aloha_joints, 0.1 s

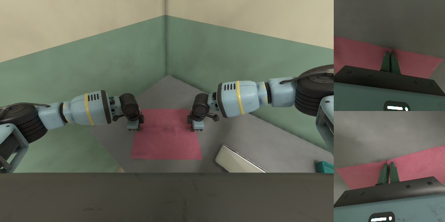R joints 112 26 -125 96 89 -56 -21, 466 -147 13, -1 0 -100, -100 -1 1, 6. L joints 91 35 -95 97 73 -76 -26, 469 161 13, 0 -1 -100, 100 -1 0, 3. Torso joints 461. Base. Head 0 52. Camera 153 0 571, 62 0 -78, 0 -100 0
[1.587, 0.608, -1.664, 1.689, 1.269, -1.327, -0.448, 0.02, 1.952, 0.455, -2.181, 1.681, 1.547, -0.980, -0.359, 0.06, 0.461, 0.000, 0.000, 0.000, 0.000, 0.901]

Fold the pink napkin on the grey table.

[1.584, 0.607, -1.666, 1.683, 1.268, -1.324, -0.452, 0.05, 1.948, 0.454, -2.181, 1.673, 1.549, -0.980, -0.365, 0.07, 0.460, 0.000, 0.000, 0.000, -0.002, 0.901]
